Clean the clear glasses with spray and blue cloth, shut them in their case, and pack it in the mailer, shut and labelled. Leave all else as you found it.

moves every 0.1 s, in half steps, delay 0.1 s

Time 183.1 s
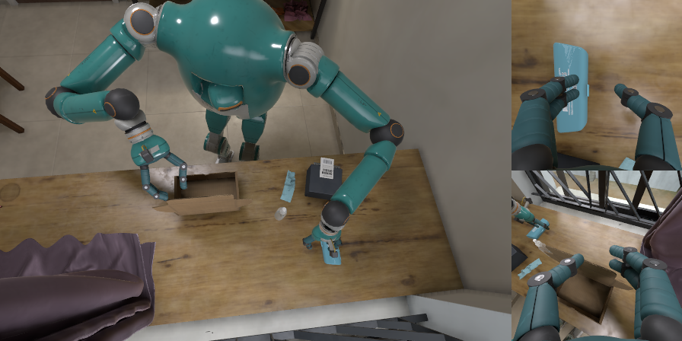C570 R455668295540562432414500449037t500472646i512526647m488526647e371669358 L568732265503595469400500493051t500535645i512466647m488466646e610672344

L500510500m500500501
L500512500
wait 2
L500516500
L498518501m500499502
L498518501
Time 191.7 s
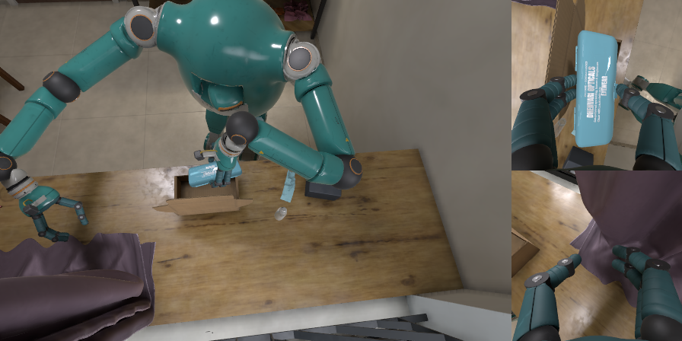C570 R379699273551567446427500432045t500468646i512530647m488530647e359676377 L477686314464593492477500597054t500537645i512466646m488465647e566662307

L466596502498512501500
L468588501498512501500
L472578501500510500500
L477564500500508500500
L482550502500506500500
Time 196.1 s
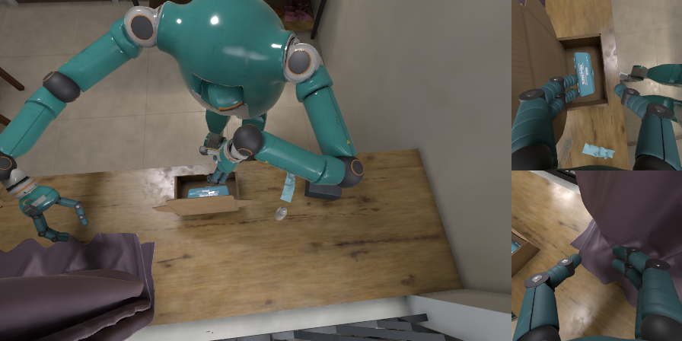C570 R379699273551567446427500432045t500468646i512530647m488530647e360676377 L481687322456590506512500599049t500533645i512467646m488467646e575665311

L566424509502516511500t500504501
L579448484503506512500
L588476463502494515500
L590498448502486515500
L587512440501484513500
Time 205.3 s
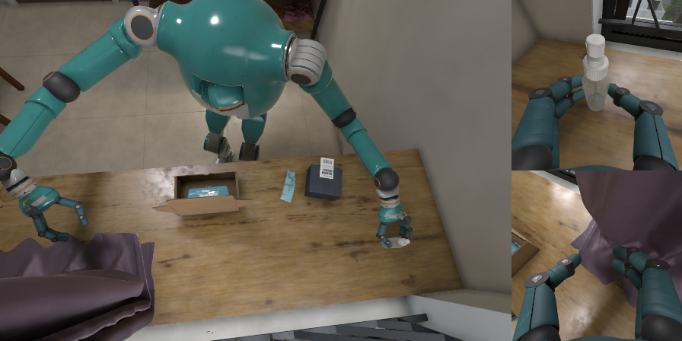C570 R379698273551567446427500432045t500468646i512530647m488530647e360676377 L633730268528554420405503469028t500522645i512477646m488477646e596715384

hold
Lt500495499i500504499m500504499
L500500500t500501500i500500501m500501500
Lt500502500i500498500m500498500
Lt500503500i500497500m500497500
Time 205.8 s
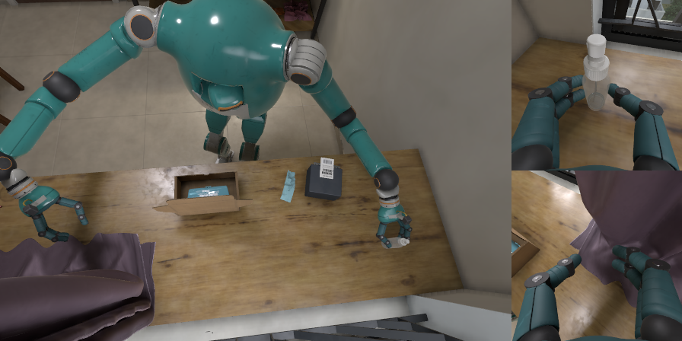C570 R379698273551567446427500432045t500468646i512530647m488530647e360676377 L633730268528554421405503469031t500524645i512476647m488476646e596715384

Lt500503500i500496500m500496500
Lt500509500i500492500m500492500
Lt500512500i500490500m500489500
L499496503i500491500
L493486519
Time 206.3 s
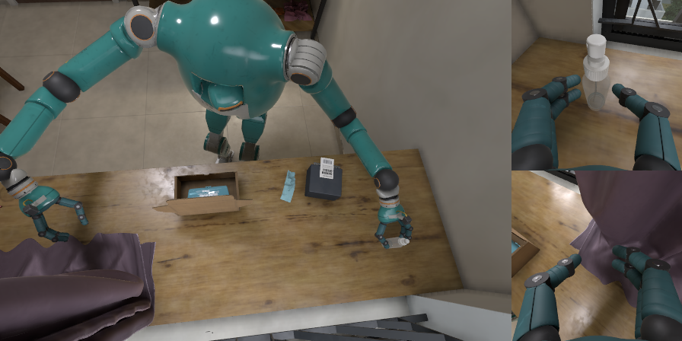C570 R379698273551567446427500432045t500468646i512530647m488530647e360676377 L633729268528554421405503469052t500535645i512466646m488466646e596715384

L486476539t500503500
L479468557500510500500e517486562
L472470566502522499500e529470578
L473480559503530498500e532460576
L476490545503534498500e535454565
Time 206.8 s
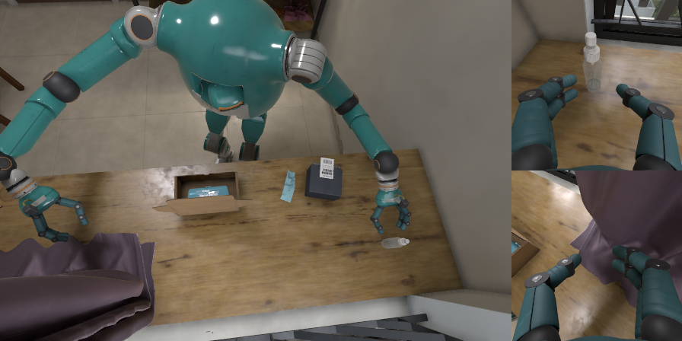C570 R379698273551567446427500432045t500468646i512530647m488530647e360675377 L627723283517555418402505482057t500538645i512464646m488463646e600710400

L478498537503536498500
L481502530503538498500
L484504528501538497500
L484506528502536499500
L482504528503536498500
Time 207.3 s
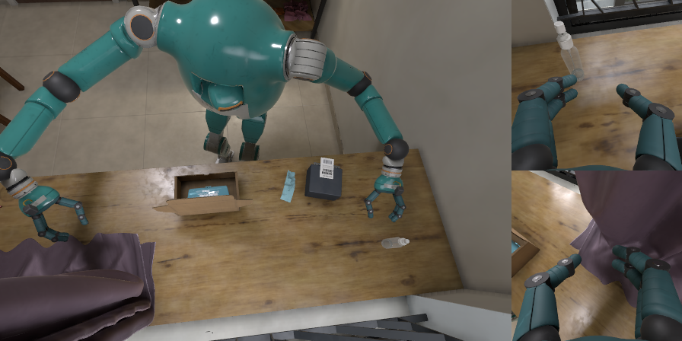C570 R379698273551567446427500432045t500468646i512530647m488530647e360676377 L622723292490557418402507516057t500538645i512464646m488463646e608698411

L481504526503536498500
L482504525503536498500
L483506527503536498500
L483506527501536497500
L483504527501536497500
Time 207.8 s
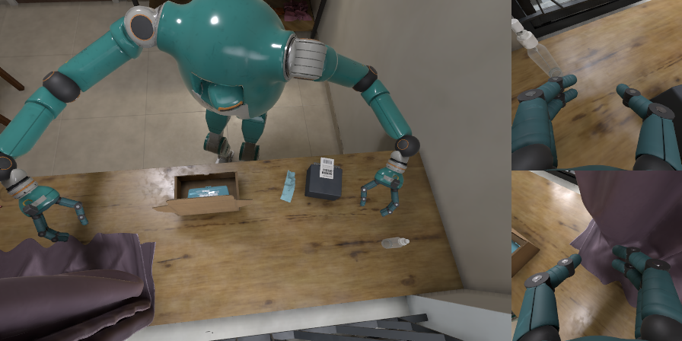C570 R379698273551567446427500432045t500468646i512530647m488530647e360676377 L616724299465559427413509548057t500538645i512464646m488463646e610695412

L482504525503536498500
L482506525503536498500
L482506525503536498500
L482504525503536498500
L482504525502536496500
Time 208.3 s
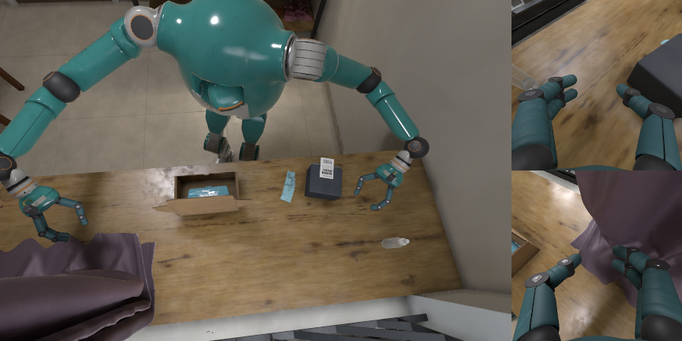C570 R379698273551567446427500432045t500468646i512530647m488530647e360676377 L611726307444562444435509575057t500538645i512464646m488463646e613692407

L482506525502536496500
L484510524503536498500
L486512523503536498500
L487514522503536498500
L487514522503536498500
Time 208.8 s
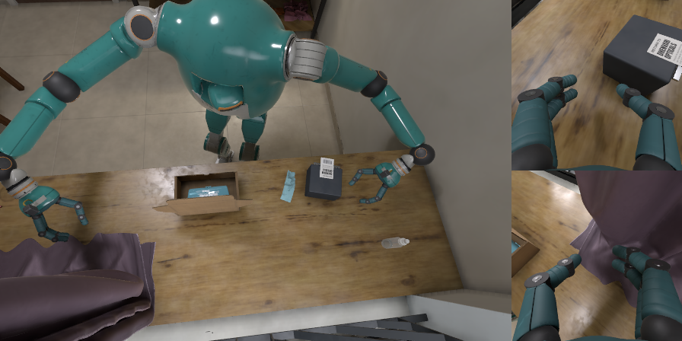C570 R379698273551567446427500432045t500468646i512530647m488530647e360676377 L606729314431564467464509593057t500538645i512464646m488463646e616690401

L487518522502536496500
L487520522502536496500
L489520521505536497500
L490520518503532498500
L495512510502520499500
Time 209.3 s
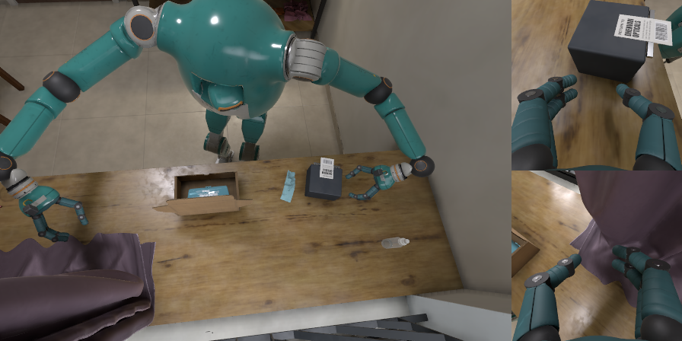C570 R379698273551567446427500432045t500468646i512530647m488530647e360676377 L602734320426566494498507600057t500538645i512464646m488463646e618688393

hold
hold
L480512503
L465524505
L465520505
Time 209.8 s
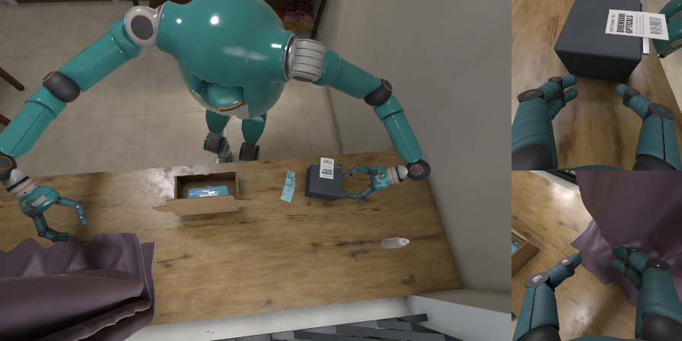C570 R379698273551567446427500432045t500468646i512530647m488530647e360676377 L598737321426567496501506600057t500538645i512464646m488463646e617690393

L469510503
L469504500500500500500
L461502498t500501501
L455502495
L449504494i500499501
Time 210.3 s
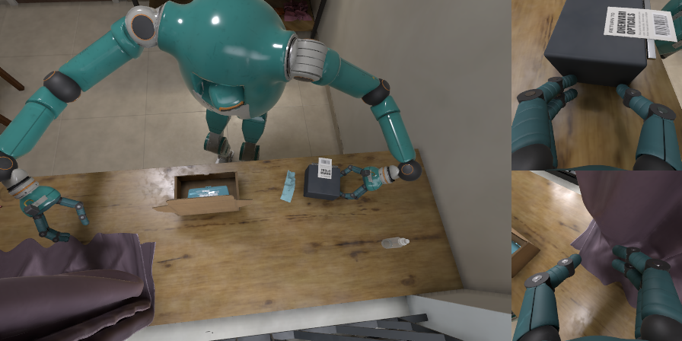C570 R380698273551567446427500432045t500468646i512530647m488530647e360676377 L594738321427568497501506600057t500539645i512465646m488463646e616691395

L449504494i500498501
L449504494i500497502
L449502494i500496502
L447504495t500498501i500495502
L449504494t500497501i500494502
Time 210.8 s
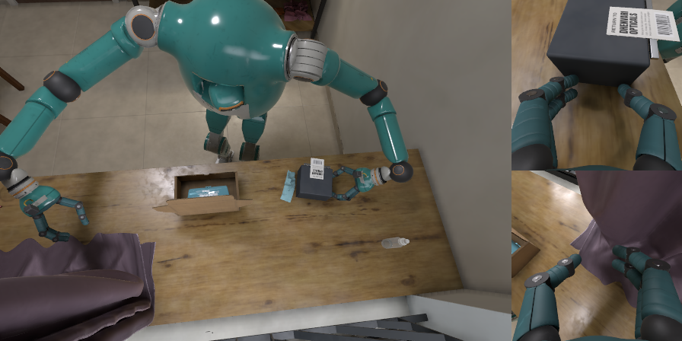C570 R380698273551567446427500432045t500468646i512530647m488530647e360676377 L586738320426568497501506600058t500540645i512467646m488463646e615693395

L452504494i500493502
L460504496t500496501i500492502
Lt500496501i500491502
Lt500496501
L477504497t500496501i500491502
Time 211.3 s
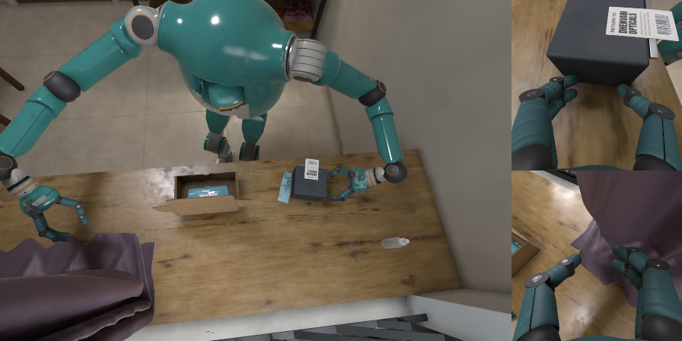C570 R379698273551567446427500432045t500468646i512530647m488530647e360676377 L582738320426567497502506600057t500539646i512465646m488463646e614694395

Li500490502
hold
Lt500497500
hold
hold
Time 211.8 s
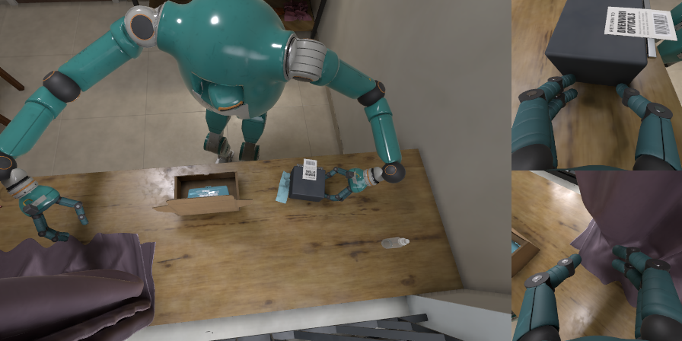C570 R379698273551567446427500432045t500468646i512530647m488530647e359676377 L581738320426567497501506600059t500537646i512460648m488463646e614694395

hold
Li500498500
Lt500499500i500500499
L501498497t500495499i500499498m500502500
L514482496t500492498i500504498m500505500
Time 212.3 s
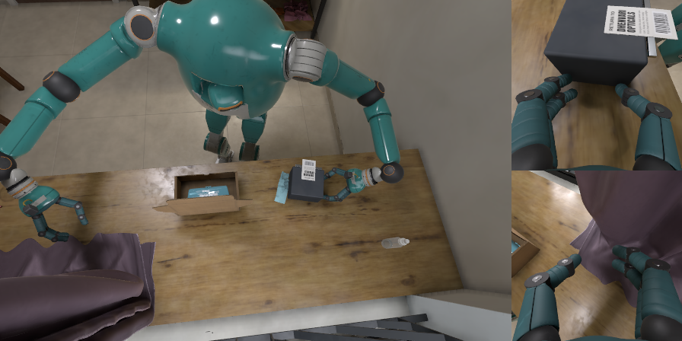C570 R379698273551567446427500432045t500468646i512530647m488530647e359676377 L580738319426567497501506600058t500536646i512457647m488464646e614694395

L528460497t500488497i500508498m500509499
L521430499t500489497i500509499m500510499
L500410496t500502501i500505501m500502501
L471412483500496500500i500504501m500499501
L446428470502492499500i500504501
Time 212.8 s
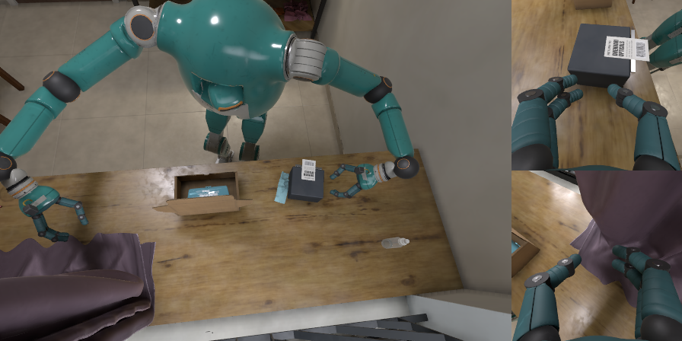C570 R379698273551567446427500432045t500468646i512530647m488530647e360676377 L581719317426567495499506600044t500528645i512465647m488471646e618687394

L427444458503490501500t500502501i500501500m500499500e509484464
L418458449501488502500t500501500i500503500
L416464446501488502500
L414464447501488502500
L414466447503488501500
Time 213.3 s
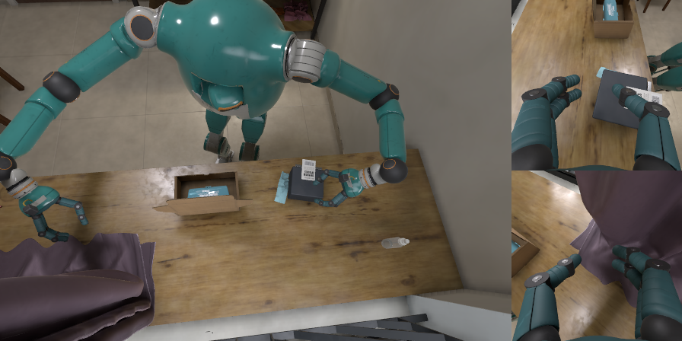C570 R379698273551567446427500432045t500468646i512530647m488530647e359676377 L559707303427567489489504599045t500531645i512468647m488470646e619683381

L417464448503488501500i500501500
L417464448501486502500
L417464448501486502500
L422468449501488502500
L428470455501490502500
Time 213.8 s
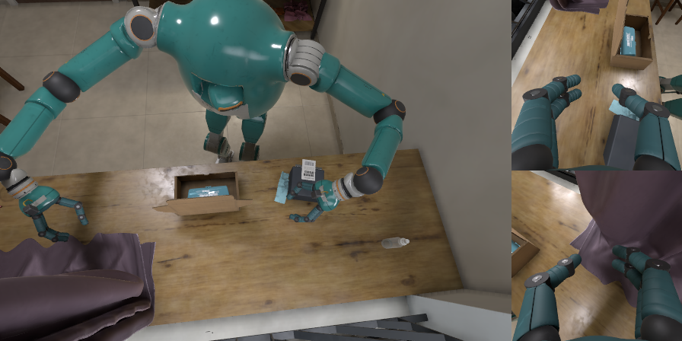C570 R379698273551567446427500432045t500468646i512530647m488530647e359676377 L536697289428567483478501597045t500531645i512469647m488470646e617677360

L439474462501490502500
L455480472500492500500
L475488485
L492496495
hold
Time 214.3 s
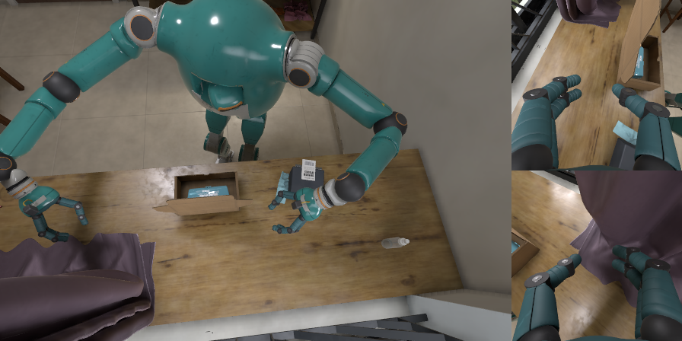C570 R379698273551567446427500432045t500468646i512530647m488530647e359676377 L525692282429567479473501596045t500531645i512469647m488470646e613673350

hold
B497499503
B488495512
B476490524
B464485537
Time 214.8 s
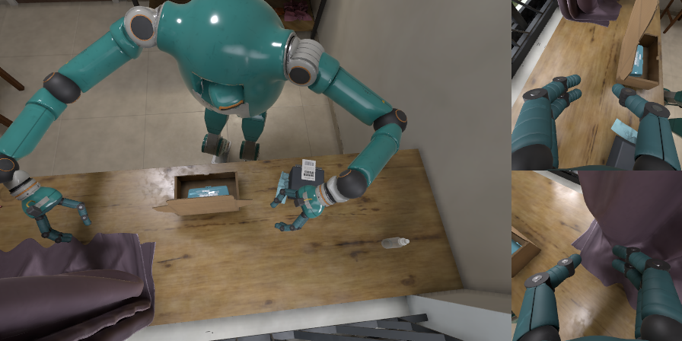C570 R384699273553567448430500429045t500468646i512530647m488530647e360676377 L530693288429567477469500595045t500531645i512469647m488470646e615673360

B454480546
B448477552
B446476555
B446476555
B449478552
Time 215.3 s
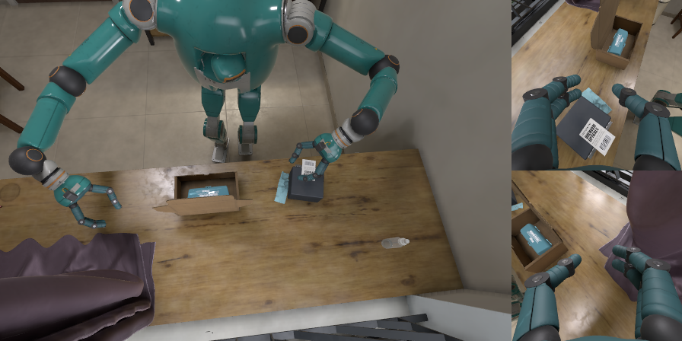C570 R407698286562567459445500416045t500468646i512530647m488530647e363676383 L547692330435567463451501587045t500531645i512469647m488470646e616673416

B456481545
B466485535
B476490524
B489495512
hold
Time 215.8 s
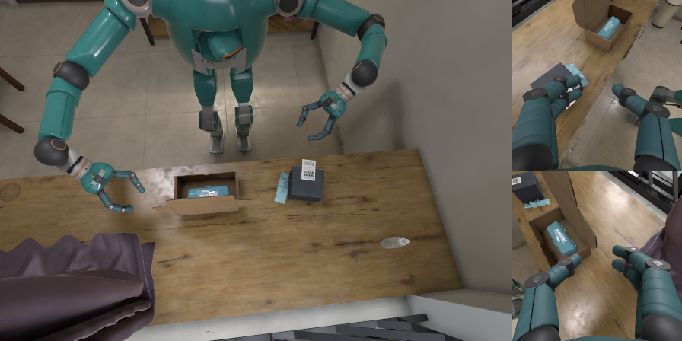C570 R419698296567567467455500411045t500468646i512530647m488530647e365676386 L553692356440567455441501581045t500531645i512469647m488470646e612673450

hold
hold
hold
hold
hold
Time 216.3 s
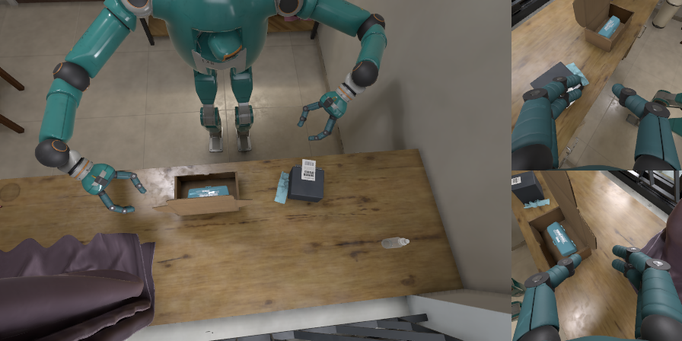C570 R419698296567567467455500411045t500468646i512530647m488530647e365676386 L553692355440567456441501581045t500531645i512469647m488470646e612673449

hold
L485502479
L467506457
L455508438500498500500
L447508429
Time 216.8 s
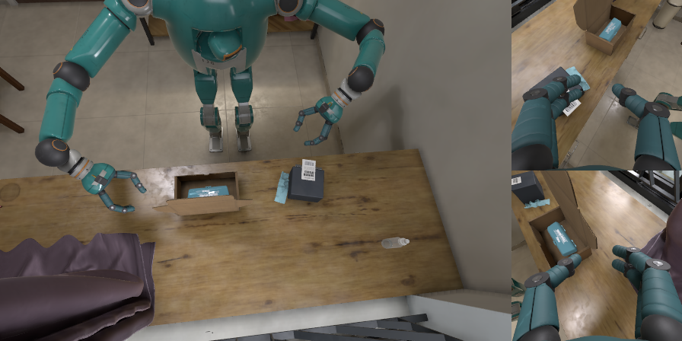C570 R419698296566567467455500411045t500468646i512530647m488530647e365676386 L547694347440567456441501581045t500531645i512469647m488470646e610675439

L444508424500496500500
L443510422
L443510422
L443510425498498501500
L443510425
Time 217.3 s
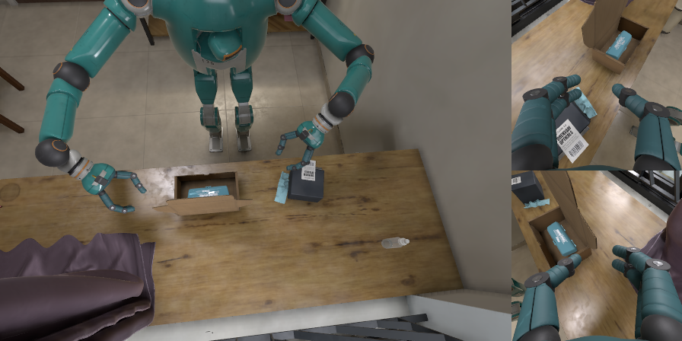C570 R419698295566567467455500411045t500468646i512530647m488530647e365676386 L531696326441567455440500580045t500531645i512469647m488470646e598680416

L445510426500496500500
L449508432
L456506443
L464506452
L472506461
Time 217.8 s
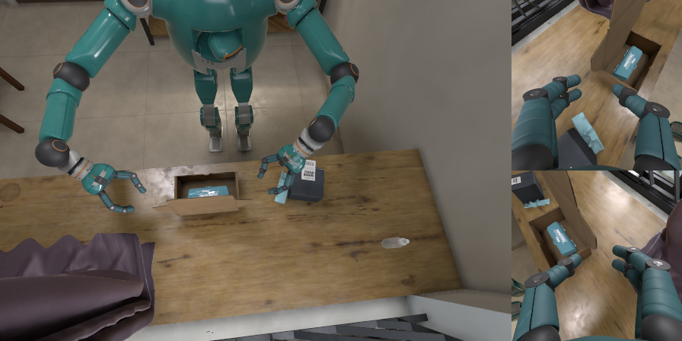C570 R419698295566567467455500411045t500468646i512530647m488530647e365676386 L518698308442567455439500579045t500531645i512469647m488470646e583681399

L484502477
hold
hold
L501500502
R502502499t500504500i500496500m500496500 L500502500t500496500i500505500m500504500
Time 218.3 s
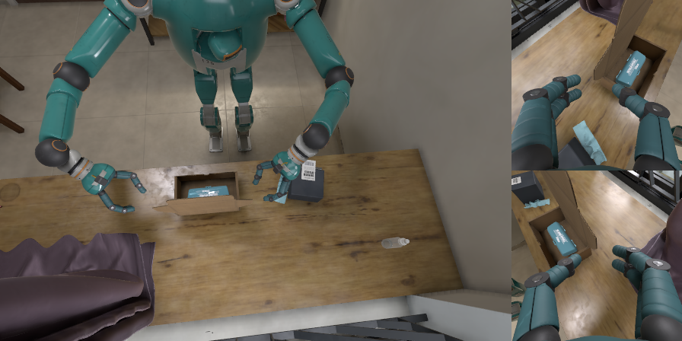C570 R419698296567567467455500411045t500468646i512530647m488530647e365676386 L515699305442567454439501579045t500531645i512469647m488470646e581680397

R509510495t500505499i500497499m500497499 L496510490501500502500t500497500i500502500m500502500
R516518488i500497500m500496500 L492518484t500492499i500506499m500506499
R525524483t500505498i500496499m500496499 L488522477t500499500i500502500m500501500
R532526483t500508498i500494499m500493499 L484524474500502500500t500494499i500506499m500505499
R534522486500498500500t500500501i500500501m500499500 L476520480t500499501i500503501m500502501
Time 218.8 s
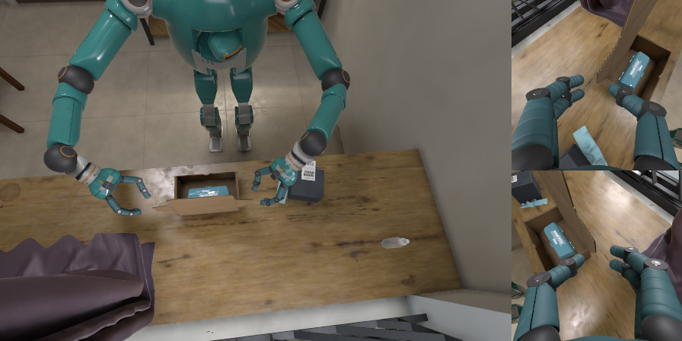C570 R424703292567567467455500410032t500475644i512525646m488525646e369678383 L513703301441567455439500579035t500526645i512474646m488474646e576682394

R534516491t500504500i500497500m500497500 L473514486t500497500i500502500m500502500
R533510496t500498502i500499501m500500501 L472508489t500491498i500506499m500506499
R531506500t500504499i500496499m500497499 L473508493t500501500i500501500m500501500
R528504499t500498500i500499500m500500501 L476504496i500499500
R523504500m500501500 L482504497
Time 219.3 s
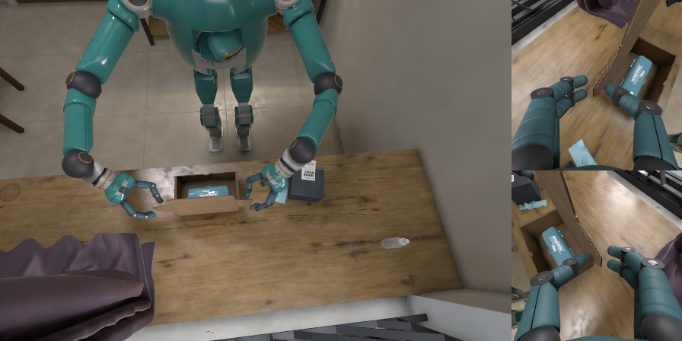C570 R433706291567567468456500410027t500478645i512522646m488522646e374680381 L505706298441567455439500580027t500522645i512478646m488478646e570682391

L489502497t500502501
R503500501
Ri500501500
R500500500t500503500i500496500m500496500 Lt500496500i500504500m500503500
Lt500495500i500505500m500504500
Rt500504500m500495500 Lt500495500m500504500
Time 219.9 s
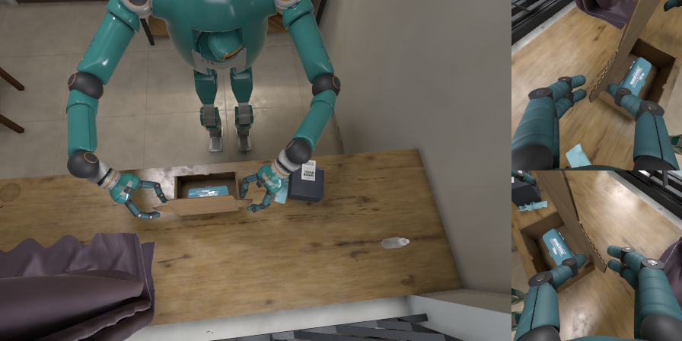C570 R435707291567567467456500410028t500477645i512522646m488522646e374680381 L504706298441567455439500580028t500523646i512478647m488478646e569682391

Rt500504500i500496500m500495500 Lt500495500i500505500m500504500
Ri500496500m500495500 Lt500495500i500505500m500504500
Rt500503500i500496500m500495500 Lt500495500i500505500m500504500
Rt500503500i500496500m500495500 Lt500495500i500505500m500504500
Rt500503501i500496500m500495500 Lt500495500i500505500m500504500
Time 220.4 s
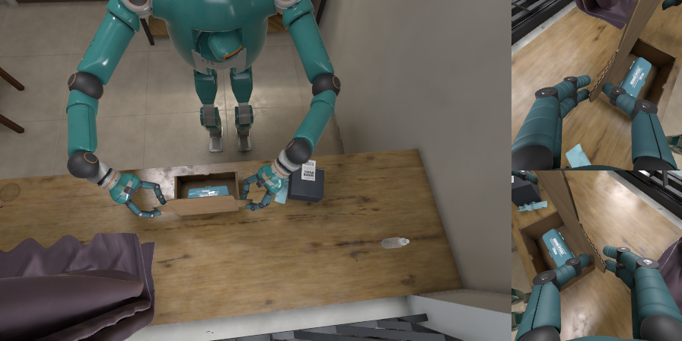C570 R435707291567567467456500410017t500482645i512516646m488516647e374680381 L504706298441567455439500580014t500515646i512485647m488484646e569682391

Rt500503501i500496500m500495500 Lt500495500i500505500m500504500
Rt500504500i500496500m500495500 Lt500495500i500505500m500504500
Rt500505500i500496500m500495500 Lt500500499i500505500m500499500
Rt500505500i500496500m500494500 Li500505500
Rt500501500i500495500m500499499 Li500505500
